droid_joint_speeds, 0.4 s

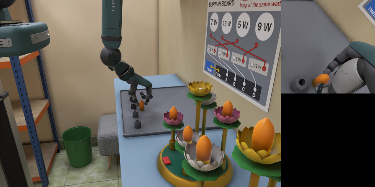R joints -7 61 125 -43 0, 484 68 840, 0 0 -100, 99 12 1, 12, tips 15 27 124, 15 63 126, 6 44 74. Torso joints 790. Base. Camera 371 -736 1193, 12 92 -36, 99 -15 -3

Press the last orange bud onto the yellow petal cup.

[0.00, 0.00, 0.00, 0.00, 0.00, 1.00, 0.003, 0.026, -0.006, 0.005, -0.026, -0.008, 0.000, 0.000, -0.008, 0.000, 0.000, 0.000, 0.000]
